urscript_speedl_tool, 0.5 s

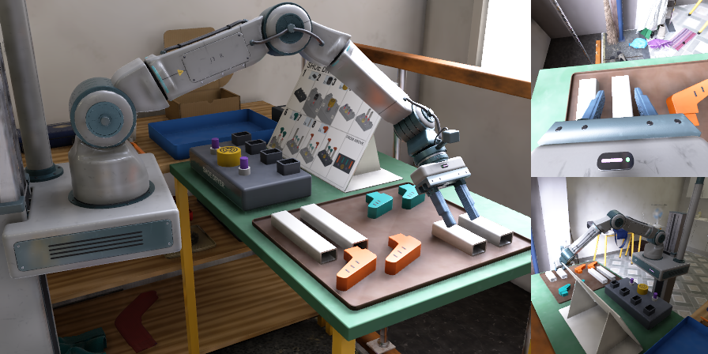R 389 498 1032, 33 71 -62, -89 1 -46, 54. Base. Camera 560, -1 36 93, 100 2 0

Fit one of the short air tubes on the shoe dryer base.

speedl(in_tool([-0.052, 0.005, 0.048, 0.00, 0.00, 0.00]), a=5)
rq_move(130)
set_base([0.000, 0.000, 0.000])
